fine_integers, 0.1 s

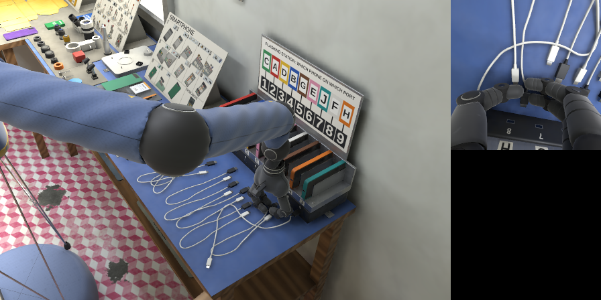R 736 -598 2, 3 1 -100, -15 99 1, 4, tips 0 -16 158, 15 7 159, -15 16 160. Base. Camera 107 -1206 1001, 45 60 -66, 81 -59 1
73637,-59833,169,-2318,31067,187,434,0,-1553,15789,1517,691,15904,-1517,1571,15974,0,0,0

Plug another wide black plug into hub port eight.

73645,-59979,1009,-2326,31076,200,0,0,-755,15367,1517,222,15686,-1517,788,15644,2,-2,1
